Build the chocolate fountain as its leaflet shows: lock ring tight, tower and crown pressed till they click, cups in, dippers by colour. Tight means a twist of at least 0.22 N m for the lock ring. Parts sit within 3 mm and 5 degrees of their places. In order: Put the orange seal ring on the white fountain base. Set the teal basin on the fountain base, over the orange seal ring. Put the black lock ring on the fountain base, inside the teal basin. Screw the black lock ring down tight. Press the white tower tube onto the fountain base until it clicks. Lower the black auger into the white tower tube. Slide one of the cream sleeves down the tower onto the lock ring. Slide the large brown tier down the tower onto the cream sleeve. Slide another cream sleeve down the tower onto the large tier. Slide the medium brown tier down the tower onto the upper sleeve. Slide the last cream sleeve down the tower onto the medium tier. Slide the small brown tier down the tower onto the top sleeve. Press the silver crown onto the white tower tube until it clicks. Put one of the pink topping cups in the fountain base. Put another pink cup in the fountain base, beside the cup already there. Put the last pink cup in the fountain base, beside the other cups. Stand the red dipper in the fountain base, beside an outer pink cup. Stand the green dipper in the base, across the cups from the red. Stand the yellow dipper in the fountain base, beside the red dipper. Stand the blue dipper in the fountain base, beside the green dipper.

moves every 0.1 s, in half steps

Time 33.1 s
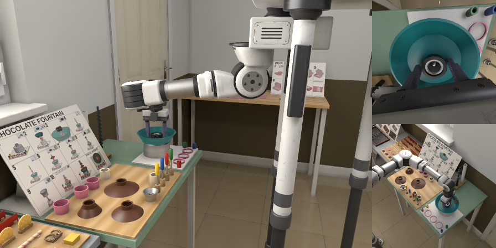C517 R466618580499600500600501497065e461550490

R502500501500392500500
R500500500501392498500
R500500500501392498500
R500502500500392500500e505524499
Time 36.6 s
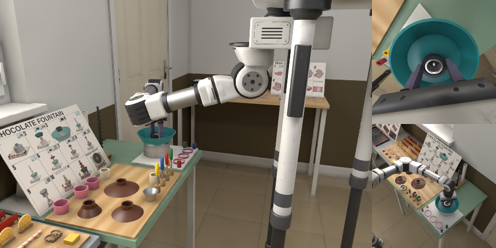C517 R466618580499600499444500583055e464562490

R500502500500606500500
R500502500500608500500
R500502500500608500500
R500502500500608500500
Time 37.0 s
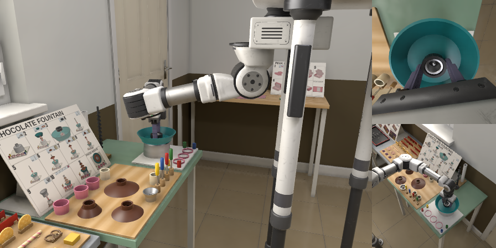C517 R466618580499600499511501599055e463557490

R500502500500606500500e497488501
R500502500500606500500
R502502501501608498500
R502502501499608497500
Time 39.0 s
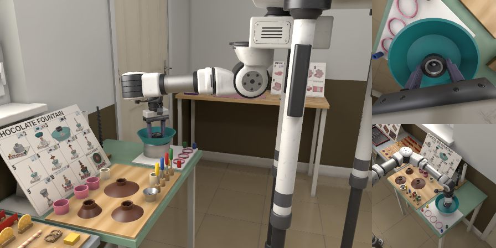C517 R466618580499600500410499457055e460543492

R502502501498562499510
R502502501498522499500
hold
hold
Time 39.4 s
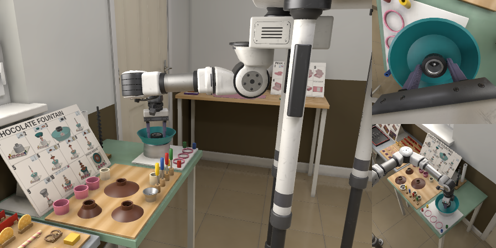C517 R467619580499600499401499484065e461542492

hold
R499500497500492500500
R500500500500454500500
R500500500499414502500
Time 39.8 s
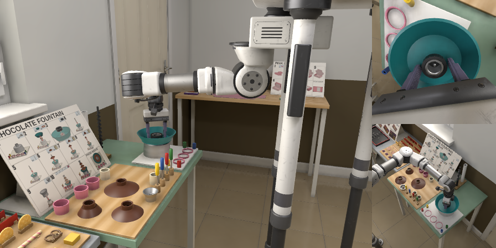C517 R467619580500600499405499470065e461543492

R500500500499396502500
R500500500500392500500e500514496
R500500500500390500500
R498500499499392502500
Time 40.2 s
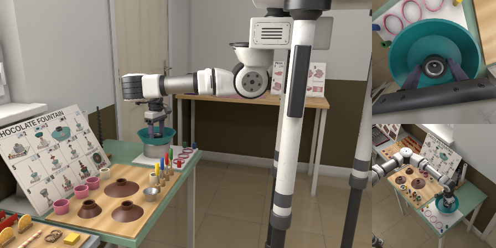C517 R467619580500600499456499410065e461545492

R500500500499392502500
R500500500500392500500e501516494
R500500500500392500500
R500500500500392500500
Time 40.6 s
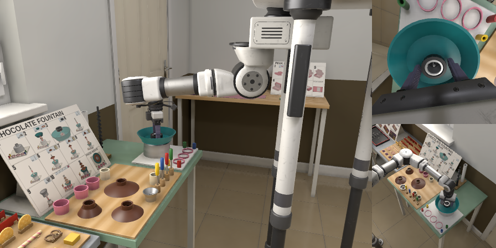C517 R467619580500600499525499403065e461547491

R499500502499392502500
R500500500499392502500
R500500500502392501500e502518497
R500500500502392501500
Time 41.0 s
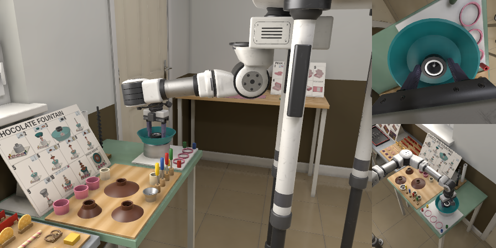C517 R467619580499600499592500462065e461549491

R500500500500392500500
R500500500500392500500
R500500500499390502500e504522498
R500500500499390502500
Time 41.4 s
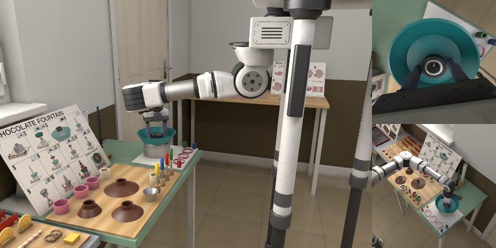C517 R466619580499600499591501542065e462553491

R500500500500392500500
R500500500500392500500
R500500500500392500500
R500500500500392500500
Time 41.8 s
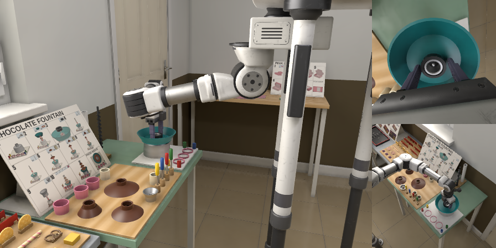C517 R467619580499600499532501595065e463557490

R498500499499392502500e507526500
R500500500499392502500
R500502500500392500500
R500500500500392500500
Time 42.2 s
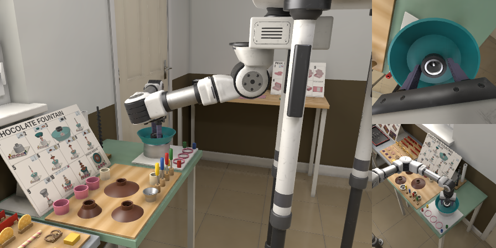C517 R466619580499600499452500588065e464562490

R500500500500392500500
R500500500500400500500
R500500500500438500500
R500500500499478502500
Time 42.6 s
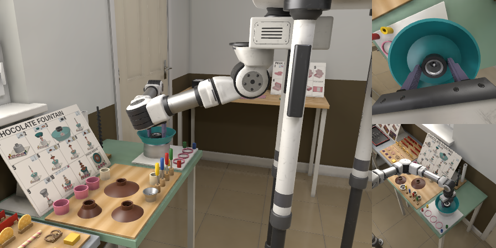C517 R467619580499600499408500539065e465566490

hold
R500500500500500500500
R500500500501500498495
hold
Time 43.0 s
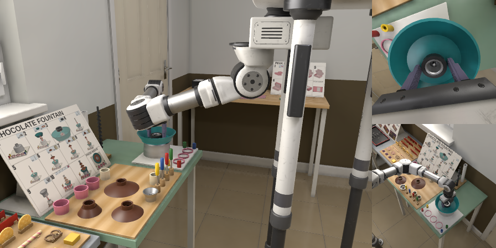C517 R467619580499600499407500537065e466566490

hold
R499500502500500500482
hold
hold
hold
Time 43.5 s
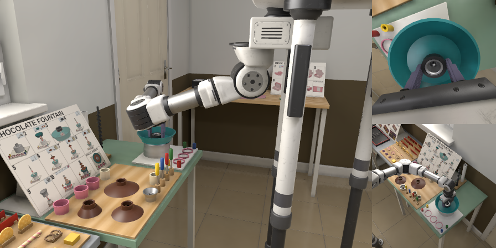C517 R466619580499600499407500537055e466566490

R500500500500508500500
R500500500500546500500
R500500500500586500500
R500500500500604500500
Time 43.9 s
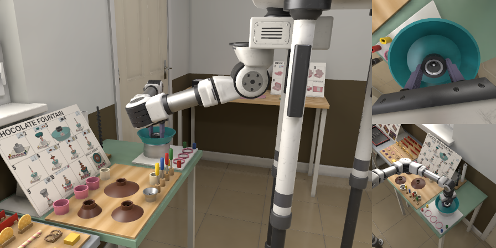C517 R466619580499600499425500566055e465564490

R500500500500608500500
R500500500500608500500
R500500500500608500500e496484500
R500500500500610500500
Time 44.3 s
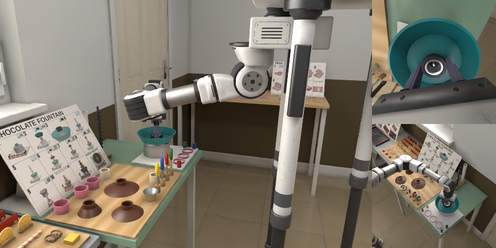C517 R466619580499600499486501599055e463559490

R499500502501610498500
R499500502501608498500
R499500502500608500500
R502500501501608498500
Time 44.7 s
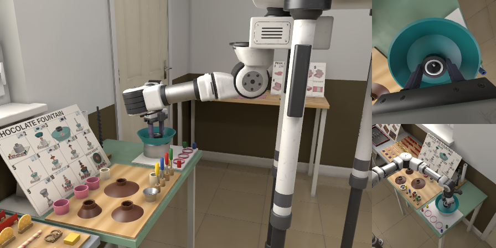C517 R466619580499600499563502578055e462554491

R502500501501608498500
R502500501501608498500
R501500503501608498500e499492502
R501500503501610498500
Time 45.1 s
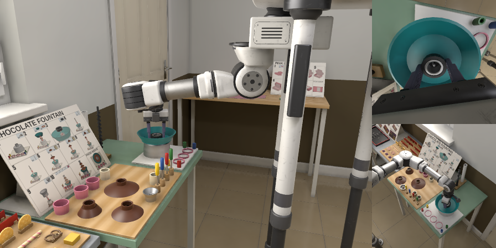C517 R466619580499600499600501497055e461551491

R502500501501610498500
R502500501499608497500
R502500501499608497500
R502500501499608497500
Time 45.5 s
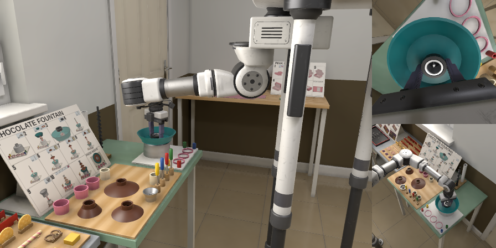C517 R466619580498600499566500425055e461547491

R502500501499608497500
R502500501499608497500
R502500501499610497500e500498507
R502502501498610499500
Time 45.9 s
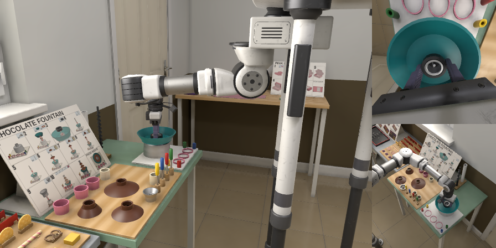C517 R466619580499600500489499401055e461545491

R502502501498608499500
R502502501498608499500
R502502501498608499500
R502502501498608499500
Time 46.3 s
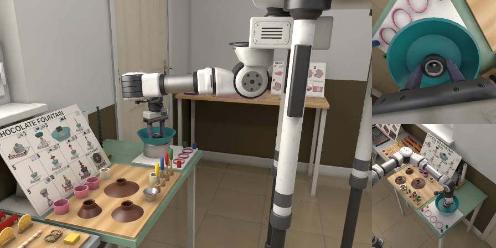C517 R466619580499600499420499440055e460543492

R502502501498602499514
R502502501500564500510
R502500501500522500500
hold
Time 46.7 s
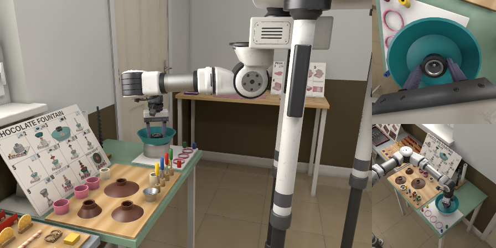C517 R466619580499600499401499484060e460542492

R498500499498492499500
R498500499500454500500e500510496
R500500500500414500500
R500502500500396500500
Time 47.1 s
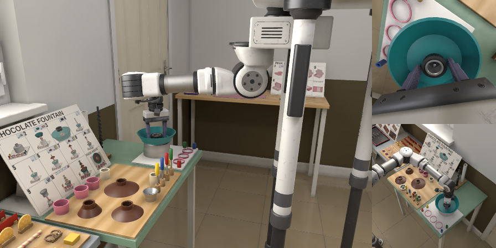C517 R467619580500600499412499453065e461543492

R500500500499392502500
R500500500499390502500
R500500500500392500500e501514498
R500500500500392500500
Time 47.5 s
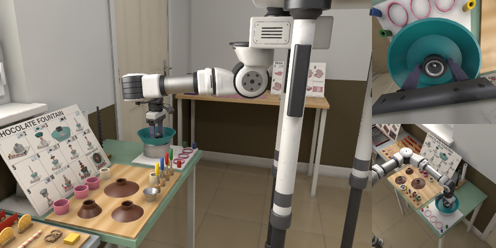C517 R466619580499600499465499406065e461545492

R500500500500392500500
R500500500500392500500
R500500500500392500500
R500500500500392500500e502518497
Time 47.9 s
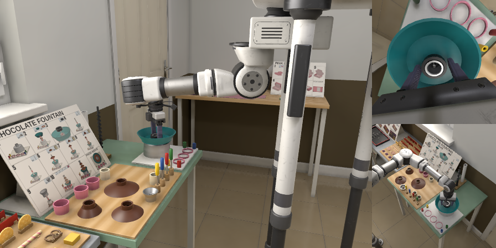C517 R466619580499600499553500415065e461547491

R500500500500392500500
R500500500500392500500
R500500500499392502500
R500500500500392500500
